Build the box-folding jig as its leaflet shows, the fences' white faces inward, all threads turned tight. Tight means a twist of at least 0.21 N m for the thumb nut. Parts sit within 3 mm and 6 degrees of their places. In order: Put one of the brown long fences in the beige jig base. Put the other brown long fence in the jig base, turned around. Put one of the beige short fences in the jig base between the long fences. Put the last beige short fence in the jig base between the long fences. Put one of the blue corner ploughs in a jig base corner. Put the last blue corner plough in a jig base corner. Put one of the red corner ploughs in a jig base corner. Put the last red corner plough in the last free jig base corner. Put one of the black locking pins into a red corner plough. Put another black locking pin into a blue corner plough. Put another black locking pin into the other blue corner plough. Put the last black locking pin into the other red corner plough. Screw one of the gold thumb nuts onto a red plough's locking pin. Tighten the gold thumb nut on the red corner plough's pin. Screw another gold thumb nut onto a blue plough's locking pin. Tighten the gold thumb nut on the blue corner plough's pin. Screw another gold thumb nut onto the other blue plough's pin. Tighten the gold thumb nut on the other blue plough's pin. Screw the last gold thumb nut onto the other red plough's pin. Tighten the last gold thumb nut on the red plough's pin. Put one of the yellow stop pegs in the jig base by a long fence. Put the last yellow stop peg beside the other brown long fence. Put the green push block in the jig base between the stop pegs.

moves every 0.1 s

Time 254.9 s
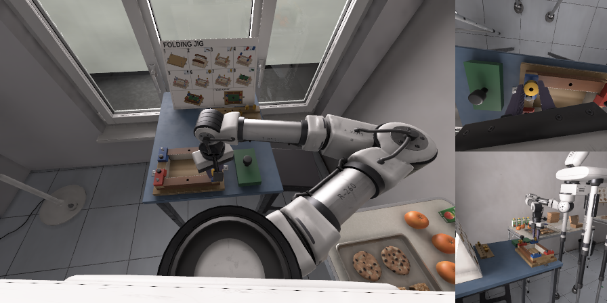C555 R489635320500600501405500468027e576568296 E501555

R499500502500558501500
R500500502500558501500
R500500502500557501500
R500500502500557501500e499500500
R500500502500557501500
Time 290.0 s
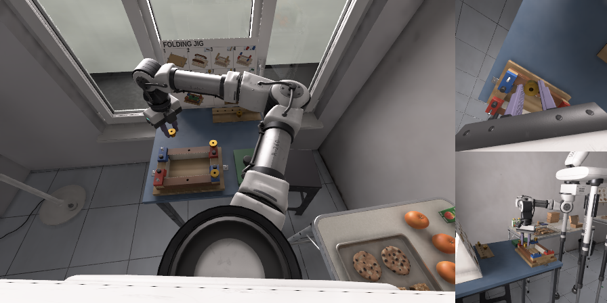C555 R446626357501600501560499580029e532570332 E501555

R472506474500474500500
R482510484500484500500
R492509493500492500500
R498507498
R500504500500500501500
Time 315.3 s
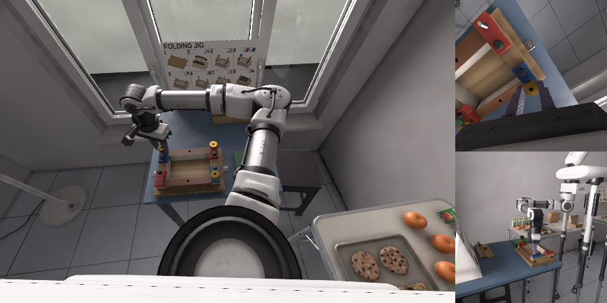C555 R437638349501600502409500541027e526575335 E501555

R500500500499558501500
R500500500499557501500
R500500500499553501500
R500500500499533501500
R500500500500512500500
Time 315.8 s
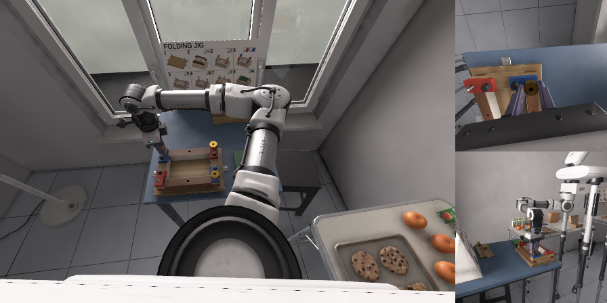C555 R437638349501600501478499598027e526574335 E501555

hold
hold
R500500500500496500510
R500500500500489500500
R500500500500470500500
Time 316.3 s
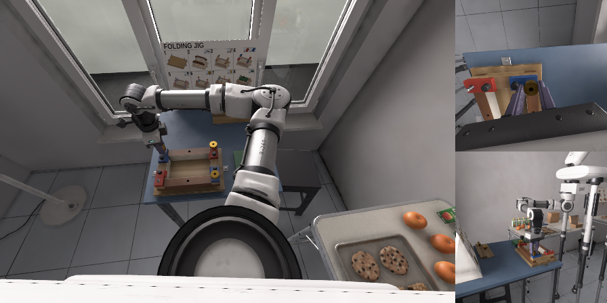C555 R437638349501600501473499596027e526574335 E501555

R500500500500452500500
R500500500501444500500e502503500
R500500500501442500500
R500500500501442500500
R500500500501442500500
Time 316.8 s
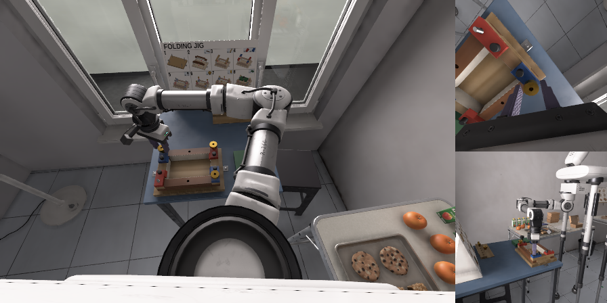C555 R437638349500600501404500529037e526575334 E501555

R499500500501442500500
R499500500501442500500
R500500500501442500500
R500500500500442500500e500504500
R500500500500442500500
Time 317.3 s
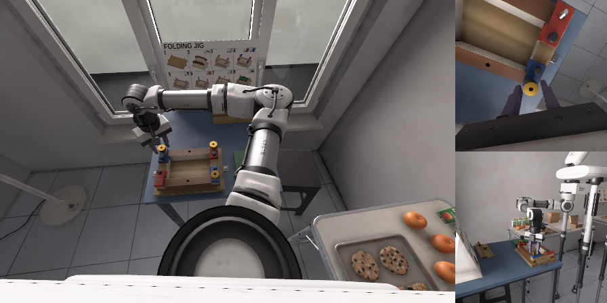C555 R437638349499600500431500428037e527574334 E501555

R500500500501442500500
R500500500501442500500
R500500499501442500500
R500500500501442500500
R501500500501442500500
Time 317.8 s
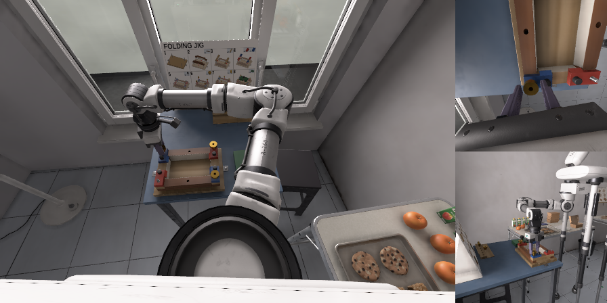C555 R437638349499600499533500406037e527574334 E501555

R500500500500442500500
R500500500500442500500e497504501
R500500500501442500500
R500500500501443500500
R500500500501443500500
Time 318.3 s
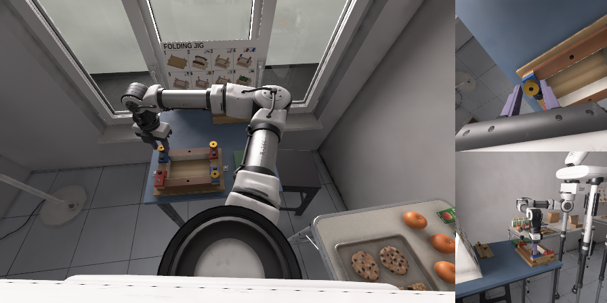C555 R437638349500600499599500486037e526575335 E501555

R500500500501442500500
R501500500501442500500
R501500500501442500500
R500500501501442500500
R500500501501446500500e500502500
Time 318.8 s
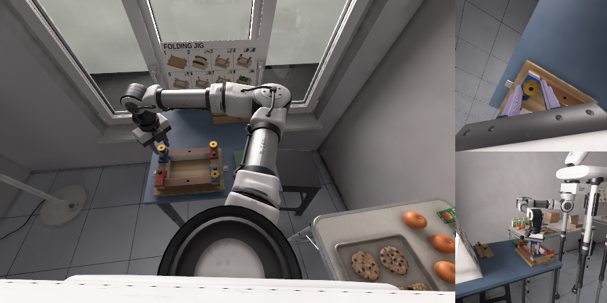C555 R438638349501600500558500581037e526573335 E501555

R500500500500466500500
hold
hold
hold
R500500500500507499477
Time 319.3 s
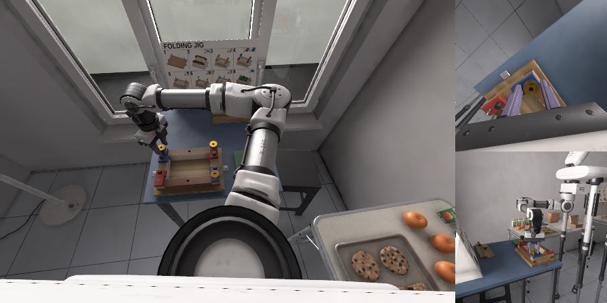C555 R438637349501600500531500595037e526574335 E501555

R500500500500516500500
R500500500500531500500
R500500500499546500500
R500500500499552500500
R500500500499553500500e500503500
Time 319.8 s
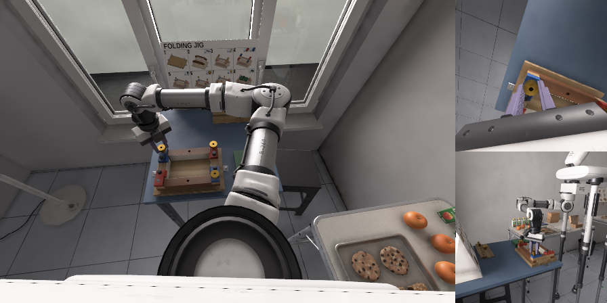C555 R437637349501600499582499557027e526573335 E501555

R500500500499553500500
R500500500499554500500
R500500500499554500500
R500500500499553501500
R500500500499553501500e502504500
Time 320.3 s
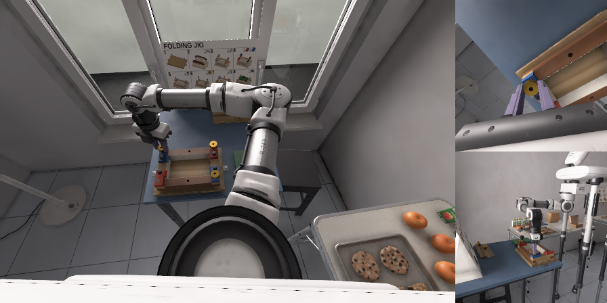C555 R437638349500600499592499461027e526573335 E501555

R500500500499553501500
R500500500499554501500
R500499500499554501500
R500499500499553500500
R500499500499553500500
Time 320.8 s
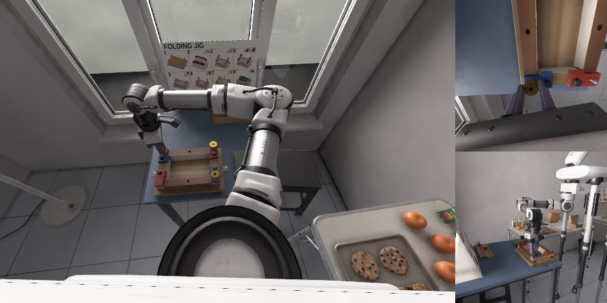C555 R437638349499600500515500401027e527574334 E501555

R500499500499553500500
R500499500499553500500e501504500
R500499500498554501500
R500499500498554501500
R500499500499553501500
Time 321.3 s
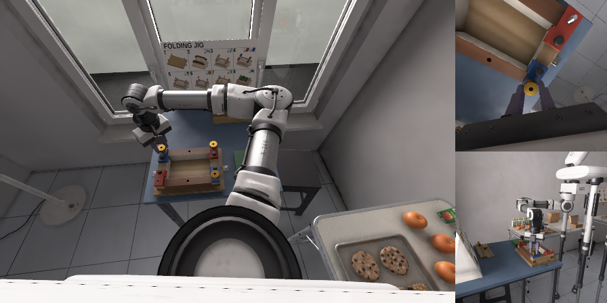C555 R437638349499600501425500434027e527575334 E501555

R500499500499553501500
R500499500499554501500
R500499500499552500500
R500500500500482500500
hold
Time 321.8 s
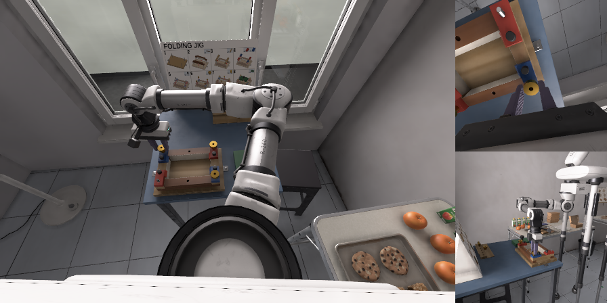C555 R437638349500600502400500491029e526574335 E501555

hold
hold
hold
R500500499500499500514
hold
hold
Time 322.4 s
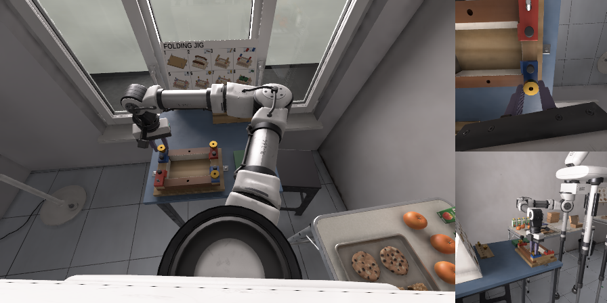C555 R437638349500600502404500472036e527573334 E501555

hold
hold
hold
R502489502500498500506
R506478505500494500500
R517476514500482500500
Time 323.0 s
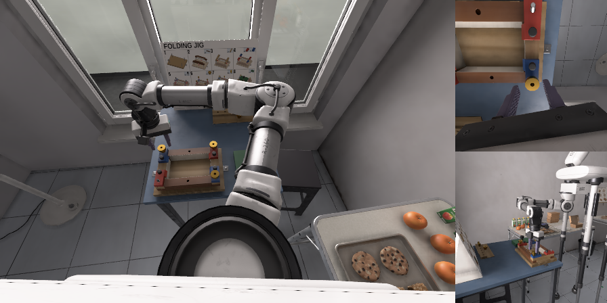C555 R439633350500600502405500468048e528571334 E501555

R528481523501469500500
R536490529501460500500
R539497532500457500500
R540500533500456500500e524508489
R540500533501456500500
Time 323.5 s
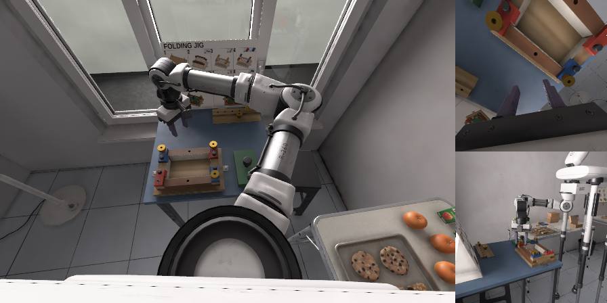C555 R458628365498600500450499413048e541571328 E501555

R540500533501455500500
R540500533501455499500
R540500532501456499500
R540500532501456499500
R540500533501455500500
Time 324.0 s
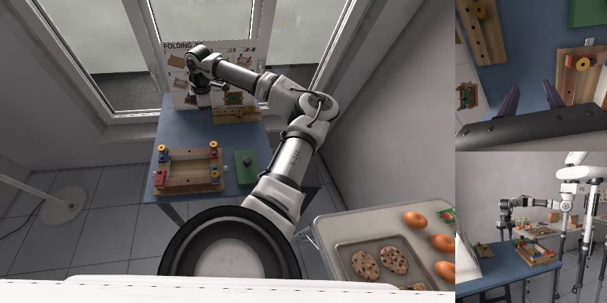C555 R480628383499600499531499405048e548572324 E501555

R540500533501455499500
R540500533501455499500
R540500533501455499500
R540501533501456499500
R539502532501457499500
